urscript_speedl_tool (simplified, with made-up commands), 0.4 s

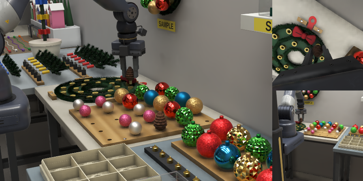R -37 371 1588, 2 100 6, 93 0 -38, 34. Base. Camera 423, -1 26 96, 100 4 0

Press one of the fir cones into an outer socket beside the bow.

speedl(in_tool([-0.004, -0.001, 0.060, 0.00, 0.00, 0.00]), a=5)
rq_move(184)
set_base([0.000, 0.000, 0.000])
